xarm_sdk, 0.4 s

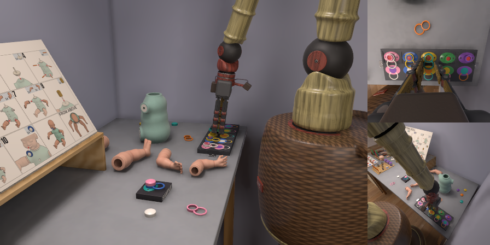R 290 -276 50, 11 -2 -99, -24 -97 -1, 32. Base. Camera 460 936 437, -3 -96 -29, -100 4 -1
arm.set_servo_cartesian([290.1, -276.2, 50.4, -179.5, -6.7, -13.8])
arm.set_gripper_position(203)
base.move(0.0, 0.0, 0.0)

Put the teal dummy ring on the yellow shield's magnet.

arm.set_servo_cartesian([287.5, -276.1, 46.6, -179.5, -6.7, -13.8])
arm.set_gripper_position(166)
base.move(-0.1, -0.2, 0.0)
